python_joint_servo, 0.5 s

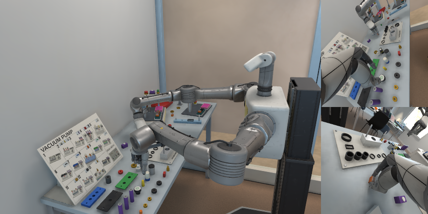R joints 83 23 -72 40 123 -89 -95, 724 -74 800, 0 -1 -100, -59 81 -1, 6, tips 16 35 134, 19 66 136, 7 47 77, -11 43 68. L joints 54 97 -50 121 112 -50 -20, 545 378 932, 0 0 -100, -59 81 0, 18, tips 15 -27 134, 17 -75 135, 7 -47 80, -11 -44 71. Torso joints 596. Base. Camera 145 1240 1583, 31 -88 -36, -95 -31 -5
right.servo_j([1.445, 0.408, -1.251, 0.703, 2.146, -1.555, -1.661])
right.gripper.move(0.006)
right.move_thumb(0.016, 0.035, 0.134)
right.move_index(0.019, 0.066, 0.136)
right.move_middle(0.007, 0.047, 0.077)
right.move_ring(-0.011, 0.043, 0.068)
left.servo_j([0.939, 1.696, -0.867, 2.104, 1.956, -0.881, -0.348])
left.gripper.move(0.018)
left.move_thumb(0.015, -0.027, 0.134)
left.move_index(0.017, -0.075, 0.135)
left.move_middle(0.007, -0.047, 0.080)
left.move_ring(-0.011, -0.044, 0.071)
torso.move(0.596)
base.move(0.000, 0.000, 0.000)

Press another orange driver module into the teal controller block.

right.servo_j([1.447, 0.570, -1.292, 0.933, 2.203, -1.548, -1.632])
right.gripper.move(0.000)
right.move_thumb(0.020, 0.071, 0.117)
right.move_index(0.023, 0.030, 0.117)
right.move_middle(0.007, 0.047, 0.071)
right.move_ring(-0.011, 0.045, 0.062)
left.servo_j([0.937, 1.696, -0.869, 2.107, 1.952, -0.877, -0.347])
left.move_index(0.017, -0.075, 0.136)
torso.move(0.598)
